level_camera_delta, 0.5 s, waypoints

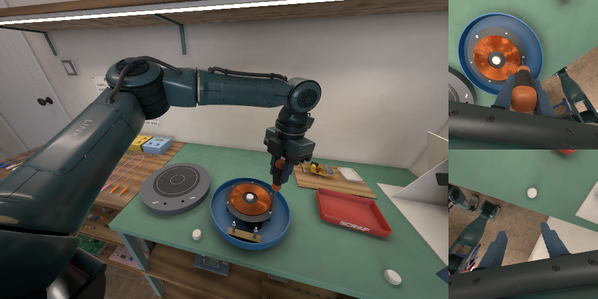R 410 311 116, 1 100 -1, 95 0 32, 56. L 150 269 318, -1 100 0, 43 0 -91, 29. Base. Camera 486, 0 51 86, 100 0 0

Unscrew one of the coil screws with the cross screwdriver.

R500500500 L500499503499636500471 B500500500
